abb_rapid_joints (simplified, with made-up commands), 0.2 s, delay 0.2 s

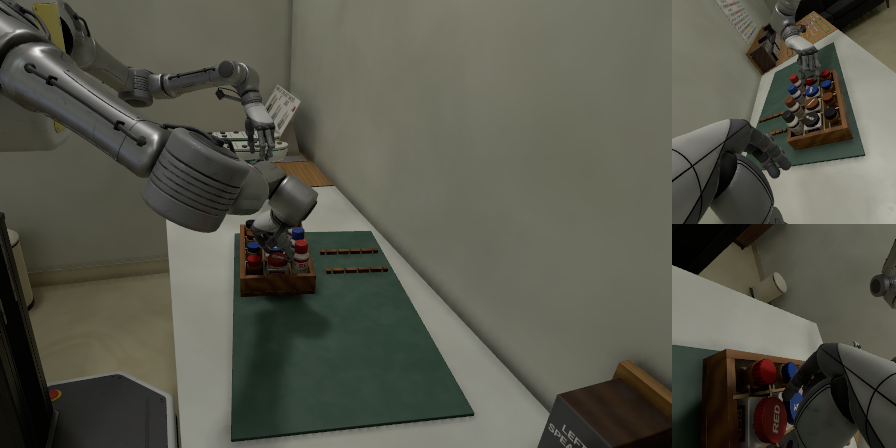R joints 51 56 -76 111 96 -37 -84, 536 -125 99, 35 24 -90, -56 83 0, 33, tips 13 16 134, 16 85 135, 7 47 80, -11 44 71. L joints 24 56 -19 110 84 -75 -34, 573 310 211, 0 0 -100, -34 94 0, 60, tips 12 -13 134, 26 -89 136, 7 -89 135, -11 -44 71. Torso joints 819. Base. Camera 310 -1050 636, 33 84 -43, 94 -34 7
T_ROB_R: MoveAbsJ [50.8,56.2,-76.2,110.7,96.0,-37.0,-84.4], v10, fine, tool0;
T_ROB_R: g_MoveTo 33.3;
T_ROB_R: Set_thumb [13.0,16.2,133.6];
T_ROB_R: Set_index [16.1,84.7,135.3];
T_ROB_R: Set_middle [7.0,46.7,79.8];
T_ROB_R: Set_ring [-10.6,43.6,71.3];
T_ROB_L: MoveAbsJ [24.0,55.6,-19.3,110.4,83.7,-75.2,-33.7], v10, fine, tool0;
T_ROB_L: g_MoveTo 59.7;
T_ROB_L: Set_thumb [12.4,-13.0,133.7];
T_ROB_L: Set_index [25.6,-89.1,135.6];
T_ROB_L: Set_middle [6.9,-88.6,135.1];
T_ROB_L: Set_ring [-11.1,-43.9,71.5];
Set_torso [818.6];
Set_base [0.0,0.0,0.0];

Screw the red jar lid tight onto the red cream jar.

T_ROB_R: MoveAbsJ [50.2,55.4,-76.3,109.6,95.8,-36.8,-85.2], v30, fine, tool0;
T_ROB_R: g_MoveTo 27.8;
T_ROB_R: Set_thumb [13.0,20.3,133.6];
T_ROB_R: Set_index [16.0,83.0,135.3];
T_ROB_R: Set_middle [6.3,47.5,79.1];
T_ROB_R: Set_ring [-10.6,43.6,70.6];
T_ROB_L: g_MoveTo 59.8;
T_ROB_L: Set_thumb [12.7,-12.9,133.7];
T_ROB_L: Set_index [25.5,-89.4,135.3];
T_ROB_L: Set_middle [6.6,-88.9,134.8];
T_ROB_L: Set_ring [-11.1,-43.9,71.6];
